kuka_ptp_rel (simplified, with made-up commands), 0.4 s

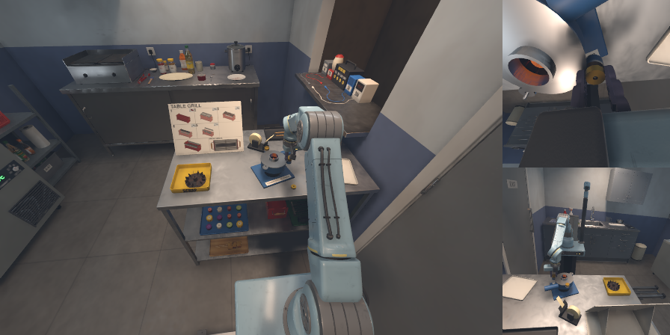R joints 6 51 -1 73 -16 65 -32, 687 -73 982, 1 0 -100, 11 -99 0, 24. Torso joints 591. Base. Head -6 44. Camera 21 177 1582, 71 -7 -70, -10 -100 0

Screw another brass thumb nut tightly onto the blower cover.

PTP_REL {A1 -6.09, A2 2.19, A3 -12.58, A4 -3.07, A5 10.92, A6 3.21, A7 41.63}
GRIP(18.4)
